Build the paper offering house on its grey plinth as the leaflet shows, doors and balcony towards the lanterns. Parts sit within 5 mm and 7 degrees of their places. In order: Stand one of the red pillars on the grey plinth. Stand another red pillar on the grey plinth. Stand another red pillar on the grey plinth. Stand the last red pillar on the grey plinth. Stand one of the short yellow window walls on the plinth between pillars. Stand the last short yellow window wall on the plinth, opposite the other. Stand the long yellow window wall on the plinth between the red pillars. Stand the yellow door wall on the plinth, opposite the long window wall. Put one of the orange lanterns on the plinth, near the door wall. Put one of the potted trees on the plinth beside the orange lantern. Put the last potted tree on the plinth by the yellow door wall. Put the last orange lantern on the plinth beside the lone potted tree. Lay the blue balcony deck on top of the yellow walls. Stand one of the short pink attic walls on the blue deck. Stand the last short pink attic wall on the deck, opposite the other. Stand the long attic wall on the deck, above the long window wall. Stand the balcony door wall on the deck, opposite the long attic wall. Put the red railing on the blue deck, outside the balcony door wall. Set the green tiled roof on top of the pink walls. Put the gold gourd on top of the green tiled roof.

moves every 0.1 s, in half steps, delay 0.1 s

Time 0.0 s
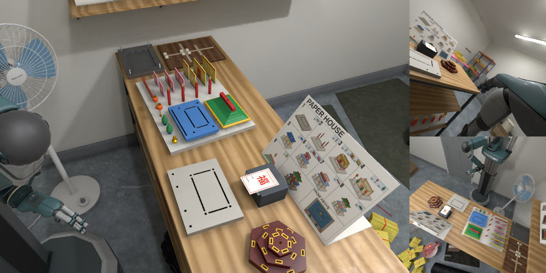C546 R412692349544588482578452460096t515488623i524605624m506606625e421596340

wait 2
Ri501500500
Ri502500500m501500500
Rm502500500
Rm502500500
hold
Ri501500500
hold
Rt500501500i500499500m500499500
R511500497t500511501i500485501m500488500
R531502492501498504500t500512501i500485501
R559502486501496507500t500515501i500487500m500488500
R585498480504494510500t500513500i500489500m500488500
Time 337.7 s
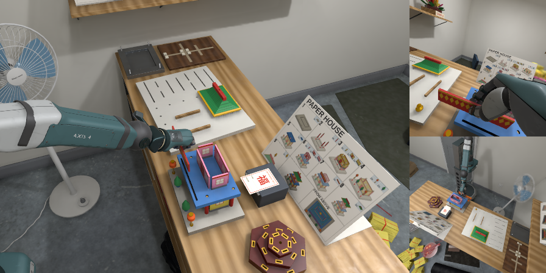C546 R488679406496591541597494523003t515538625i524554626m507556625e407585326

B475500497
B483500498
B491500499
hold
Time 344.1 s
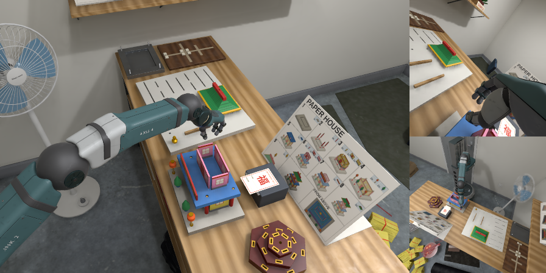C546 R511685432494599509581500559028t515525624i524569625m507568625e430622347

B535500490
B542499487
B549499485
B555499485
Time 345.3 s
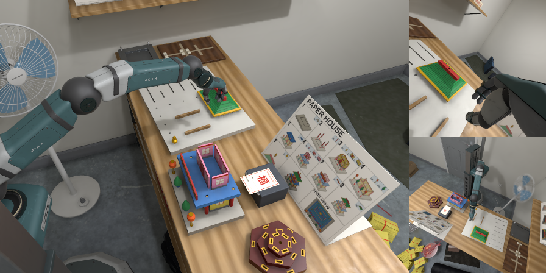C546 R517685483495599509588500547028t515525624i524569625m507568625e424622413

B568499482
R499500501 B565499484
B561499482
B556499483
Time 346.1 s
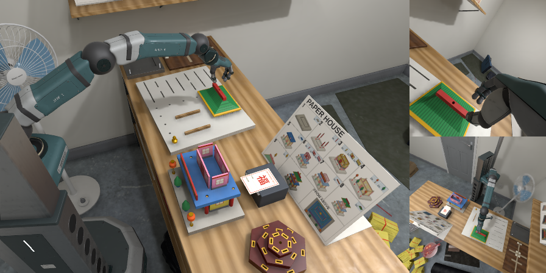C546 R525685516496599510593500538028t515525624i524569625m507568625e426622454

B521500496
B514500496
hold
hold
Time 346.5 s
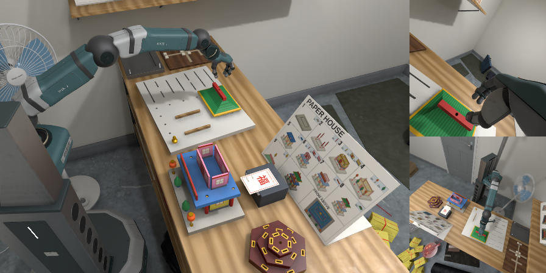C546 R526685522496599510593500536028t515525624i524569625m507568625e426622460

hold
hold
hold
hold
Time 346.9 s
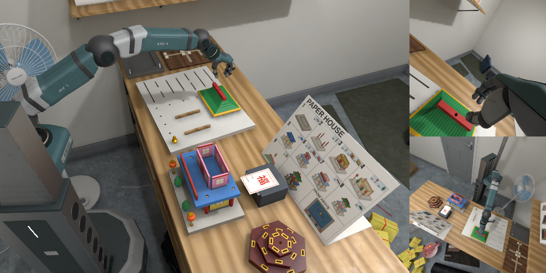C546 R526685522496599510593500536028t515525624i524569625m507568625e426622459

hold
R499514504
R496532507
R494552511
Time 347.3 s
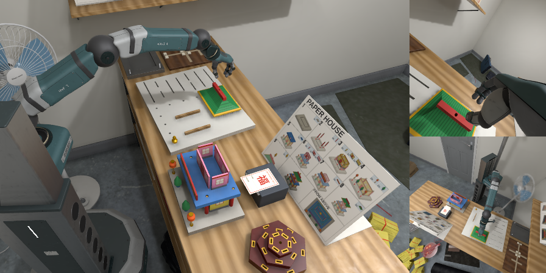C546 R526687522496599510593500536028t515525624i524569625m507568625e426623460

R496562513500500500500
R496556510
R497542506500500500500
R497520503
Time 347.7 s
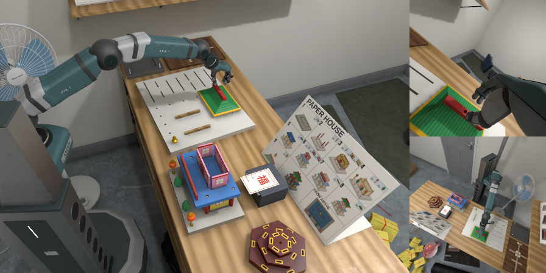C546 R525699524495599510593500537028t515525625i524569625m507568625e428627461

hold
hold
R500500500
R500504500
R500518500
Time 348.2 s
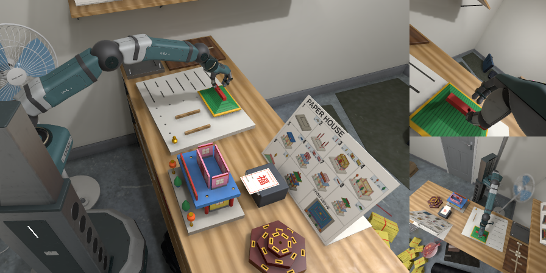C546 R525701524496599510593500537028t515525625i524569625m507568625e428627462

R499534501
R499540501501500499500
R500536500
R499522499
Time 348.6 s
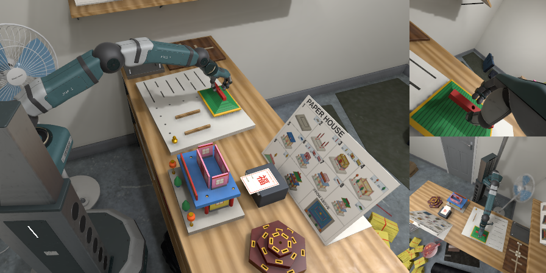C546 R525708524496599511593500537028t515525625i524569625m507568625e429630462

hold
hold
Rt500506500i500495500m500495500
Ri500489500
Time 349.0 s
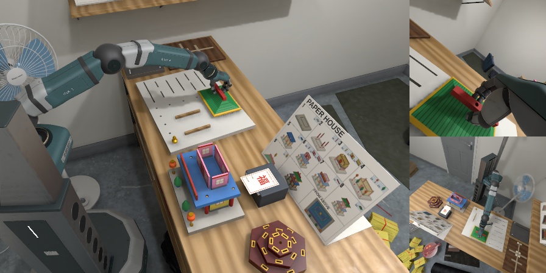C546 R525709524496599511593500537027t515526625i524568625m507567625e429630462

Rt500506500m500495500
Rt500505500i499495500m500495500
Rt500505500i499498500m500495500
Rt500503499m500499499
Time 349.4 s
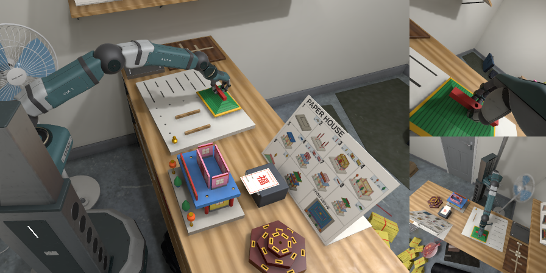C546 R525709524496599511593500537014t515532625i524560626m507561626e429630462

Rt501506498i499496499m499499499
Rt501507497m499498498
Rt501508498i499494499m500496499
Ri499494498m500496499
Rt500507498
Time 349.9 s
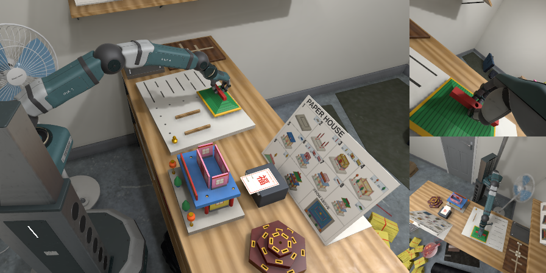C546 R525709524496599511593500537012t515533624i524559626m506561625e429630462

hold
hold
hold
hold
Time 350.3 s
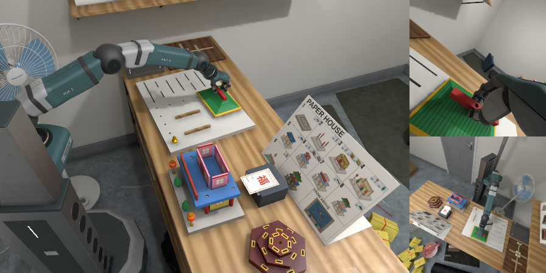C546 R525709524496599511593500537012t515532624i523558625m506560625e429630462

hold
R499498501
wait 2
R500500500
R500498500
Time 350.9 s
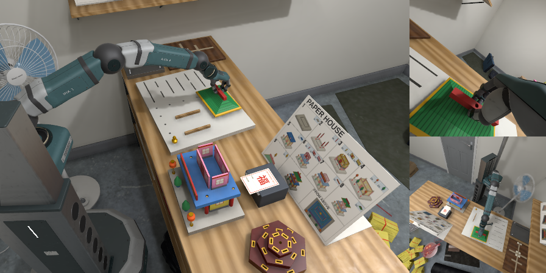C546 R525709525496599511593500537012t515532624i523558625m506560625e429630462

R500480497
R497460489
R492438469500504500500
R486422449500506500500
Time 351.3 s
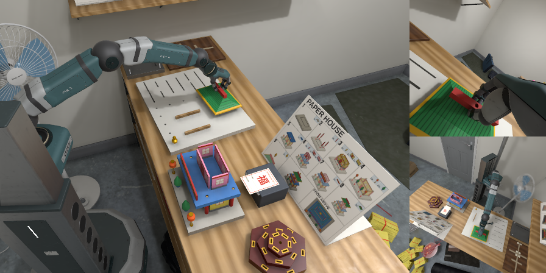C546 R524702522496599511593499536012t514532624i523558625m506560625e427624460

R485416433499508501500
R482420425499508501500
R482424422499508501500
R482424419499510501500
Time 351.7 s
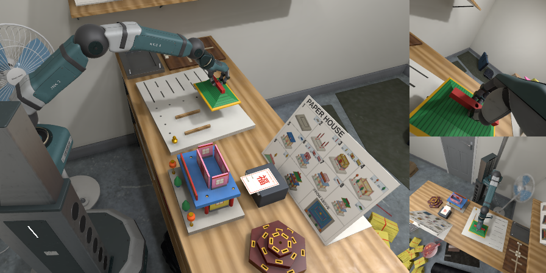C546 R520685507497599511595499530012t514532624i523558625m506560625e420606451

R480424418499510501500
R480428418499510501500
R480430418499512501500
R483432421499512501500
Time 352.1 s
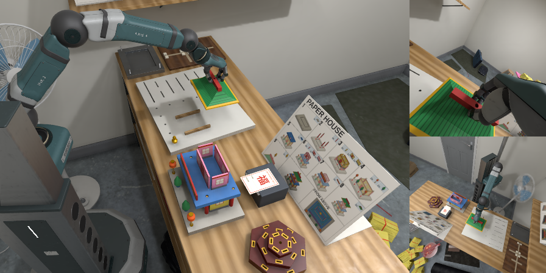C546 R516669490498599511597499522012t514532624i523558625m506560625e411594442

R487444436499508501500
R490462456499506501500
R496482476
hold
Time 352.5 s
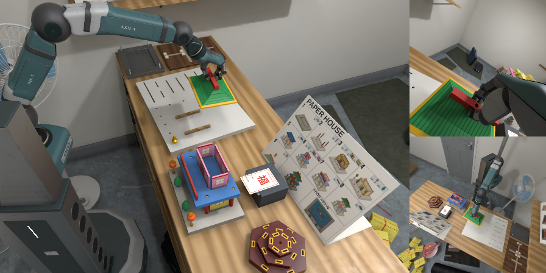C546 R514660480498599511598500518012t514532624i523558625m506560625e405588438

hold
hold
hold
hold
B494500501
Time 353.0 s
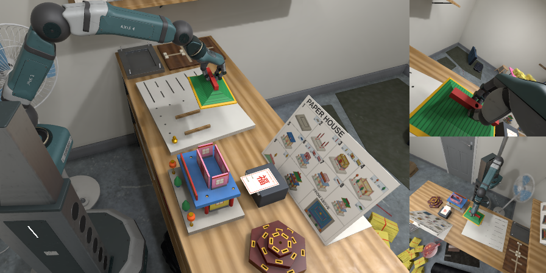C546 R514661480498599511598500518012t514532624i523558625m506560625e405589438

R500498500t502508498i500496499m500498499 B485500501
B473500502
B463500503
B453500504
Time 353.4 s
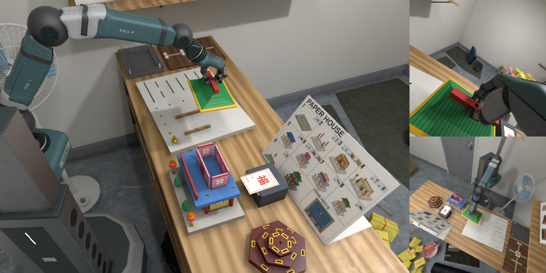C546 R514660470498599511598500518012t515532624i524559626m506560625e406589427

B446500504
B440500505
B435500505
B433500506
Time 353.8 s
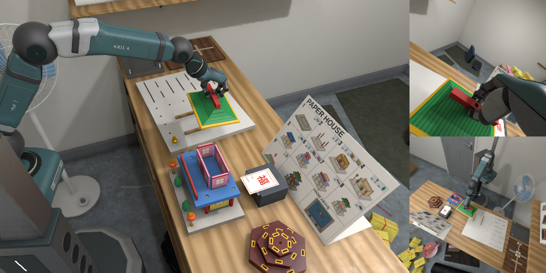C546 R514660447498599511598500519012t515532624i524559626m507560625e406589403

B433499506
B434499506
B437500503
B443500502
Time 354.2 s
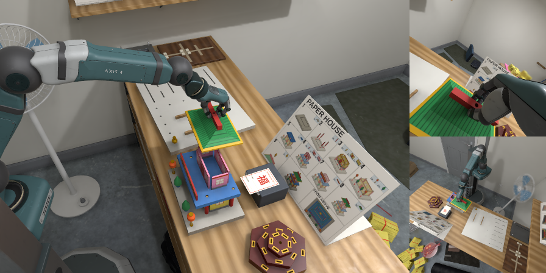C546 R514660421497599511598500521012t515532624i524559626m507560625e407589375

B450500504
B458500504
B468500502
B479500502
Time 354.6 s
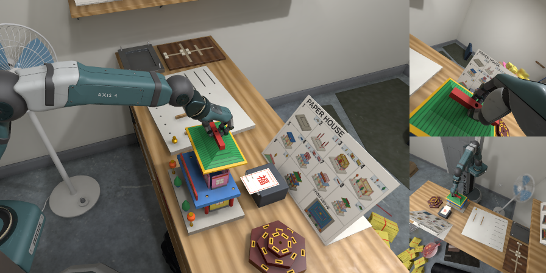C546 R514660404497599511598500522012t515532624i524559626m507560625e408589357

B491500501
hold
hold
hold
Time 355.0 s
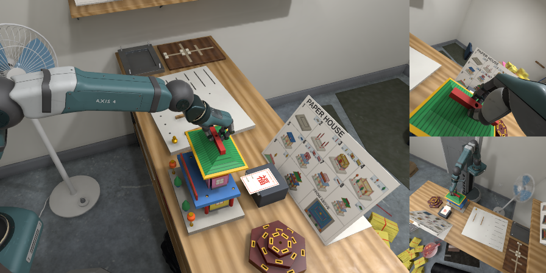C546 R514660403497599511598500522012t515532624i524559626m507560625e408589355

hold
hold
hold
R493510496500498497500
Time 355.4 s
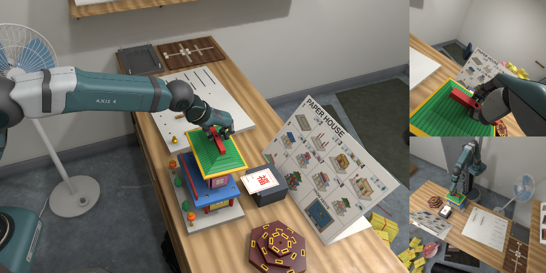C546 R514660402497599511598500522012t515532624i524559626m507560625e408589355

R489520491
R489526491500498497500i499494498
R493528496
R496520499
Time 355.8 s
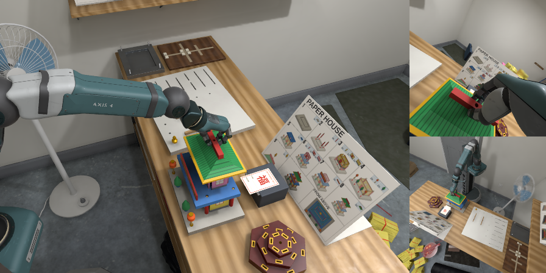C546 R512665401499599511597498523012t515532624i524558625m507560625e407588355

R499506499500500500500
hold
hold
R500502500
R501504499501502501500
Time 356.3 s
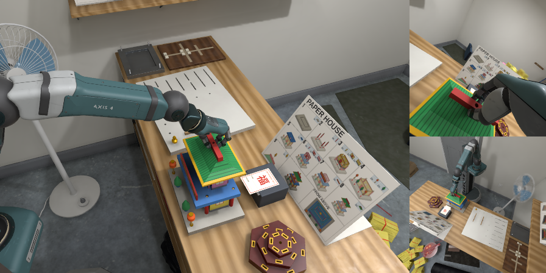C546 R512666401499599511597498523012t515532624i524558625m507560625e407588355

R500506497
R500506500
R500508500
R500510500
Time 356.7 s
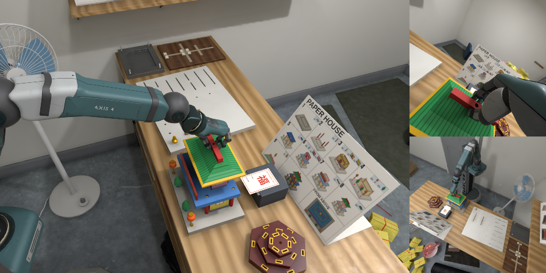C546 R512668401499599511597498522012t515532624i524558625m507560625e407588355

R500512500
R500510500
R500506500
hold
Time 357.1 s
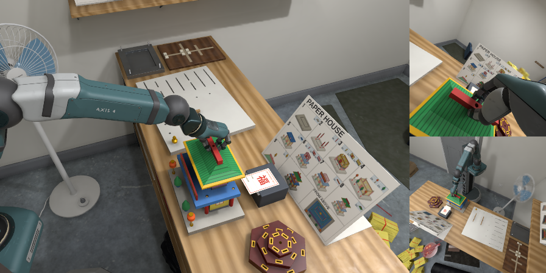C546 R512670401499599511597499522012t515532624i524558625m507560625e408588355

hold
Rt501504499i499497499m500499500
Rt500499500i500499500m500499500
Rt500498500i500502500m500502500
Rt500496500i500504500m500505500
Rt500493500i500510500m500508500
Rt500495500m500506500
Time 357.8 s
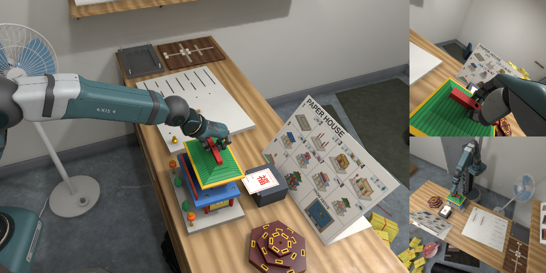C546 R512670401499599511597498522019t515529624i524561625m507564625e408588355

hold
hold
R500490500i499500500
R500470500
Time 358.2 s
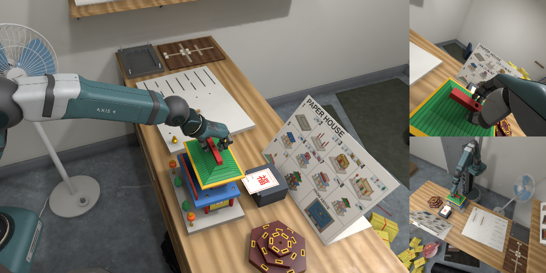C546 R512670401499599511597499522029t515525624i525569626m507568625e408588355

R491454514499496499500t500499500i499501500m500501500
R474450540499488499500i500501500
R457468565497482497500m500501500
R447496583497476497500
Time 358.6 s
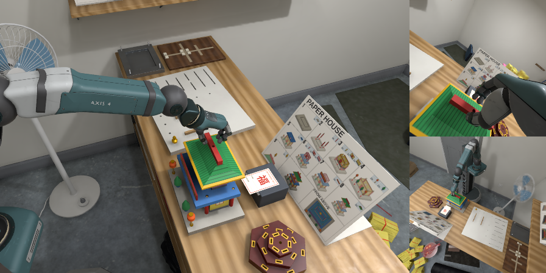C546 R509661406500599510596498528030t515524624i524569626m507569625e403586356

R443520590496476496500
R442532592497474497500
R442536592499476496500
R443542590499476496500
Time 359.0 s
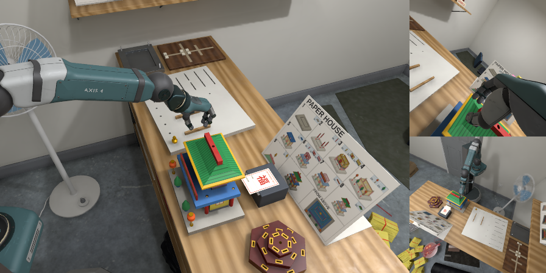C546 R497665424501600507589496545030t515524624i524570626m507569625e401586362

R445548589499476496500
R445554586499476496500
R447560580499478496500
R453568575499480496500
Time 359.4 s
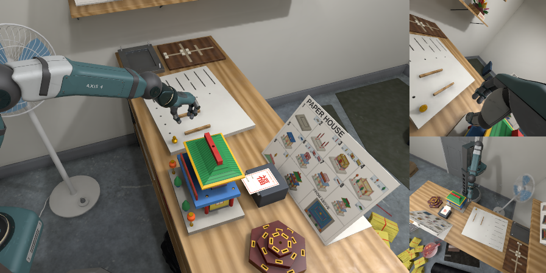C546 R486676442503600506580494560030t515524624i524570626m507570625e401590370

R459578566500484497500
R463588556500486497500
R470596544500488497500
R477600531500492497500
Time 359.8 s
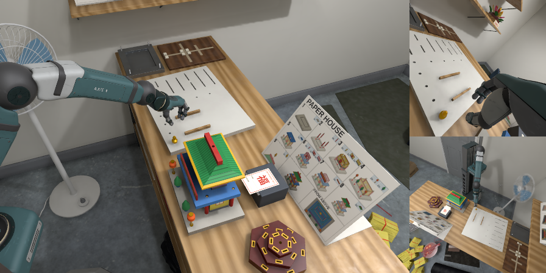C546 R478693455505600505572493569030t515524624i524570626m507570625e405597379

R487588518501496499500
R493568510
R496540504
R497518500
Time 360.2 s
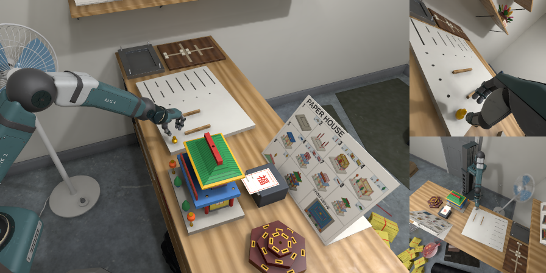C546 R476711459505600506570492571030t515524624i524570626m507570625e408604384

hold
hold
hold
R500512500
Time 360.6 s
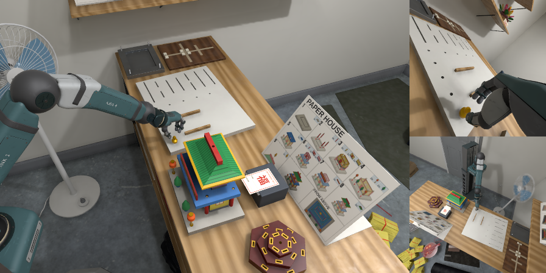C546 R476712459506600506570492571030t515524624i524570626m507570625e408604385

R499526499
R499536499
R500538500
R500536500
